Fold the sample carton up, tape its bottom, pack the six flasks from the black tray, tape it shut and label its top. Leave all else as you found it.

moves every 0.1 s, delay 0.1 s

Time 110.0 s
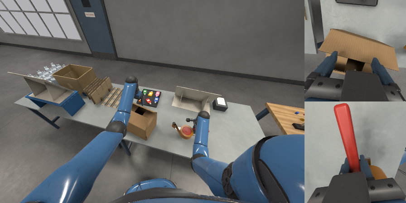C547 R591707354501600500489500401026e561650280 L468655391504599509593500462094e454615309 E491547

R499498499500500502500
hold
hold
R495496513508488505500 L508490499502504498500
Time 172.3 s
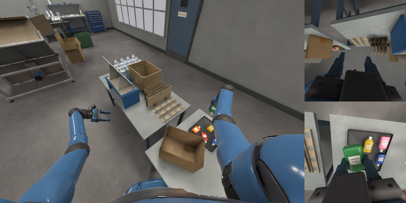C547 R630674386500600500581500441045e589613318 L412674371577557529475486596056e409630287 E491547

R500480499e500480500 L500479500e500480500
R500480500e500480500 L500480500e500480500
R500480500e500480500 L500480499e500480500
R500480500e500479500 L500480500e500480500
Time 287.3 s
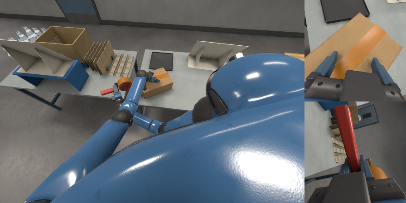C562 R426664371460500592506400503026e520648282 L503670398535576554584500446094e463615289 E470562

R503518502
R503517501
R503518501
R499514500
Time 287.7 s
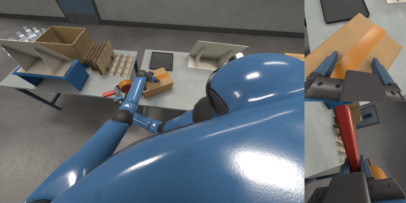C562 R426672371460500592505400503026e518648283 L503670398535576555584500446094e463615289 E470562

R492505497
R485497494
R483495492
R486496494 L498497498
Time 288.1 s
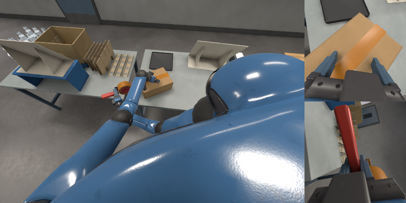C562 R421673369461500592505400502026e513647284 L503670398535576554584500446094e463615289 E470562

L495482495500500500500
R499498499 L494467494502500499500
R500498499 L494463492502500499500
L495470493501500499500
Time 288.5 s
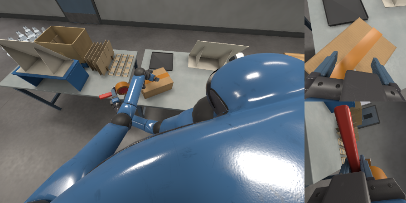C562 R419672368460501592505400503026e512646284 L500658395536575556584501446094e461621284 E470562

L497485497
hold
hold
hold
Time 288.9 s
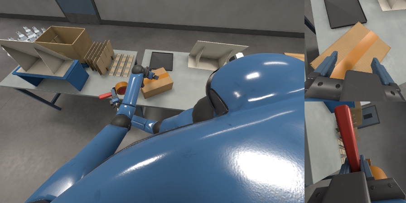C562 R419672368460501592505400503026e512646284 L499655394536575556584500446094e461621284 E470562

L501499499
hold
L502499499
L502499499
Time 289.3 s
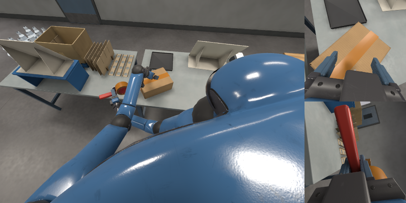C562 R419672368460501592505400503026e512646284 L500655394536575556584500446094e461621284 E470562

hold
hold
L500473500506500499500
L500447501511500497500
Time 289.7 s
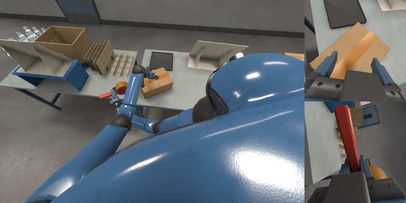C562 R419672368460501592505400503026e512646284 L500650394537572558584501446094e461622283 E470562

L500437500513500497500
L501437500513500497500
L501438500513500497500
L501438501513500498500
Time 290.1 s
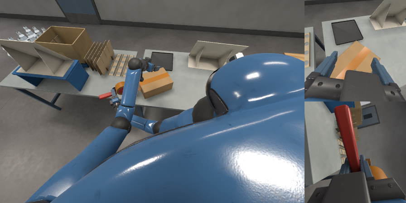C562 R419672368460501592505400503026e512646284 L500623394540558571584508447094e460623282 E470562

L501438501513500498500
L501438500513500497500
L500438500513500497500
L500438500513500497500
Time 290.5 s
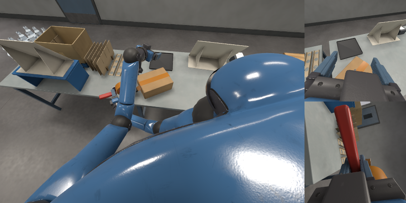C562 R419672368460501592505400503026e512646284 L500595395542541581585515449094e461620285 E470562

L500437500513500497500
L500437499513501497500
L500438499512500497500
L501437499513500497500
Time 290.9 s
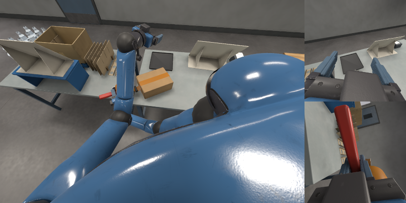C562 R419672368460501592505400503026e512646284 L500568395543523587585521452094e462613290 E470562

L501437499513500497500
R501494500501500500500 L500442498512500498500
R505471501503501506500 L500464498508500499500
R510446502505502513500 L501488499
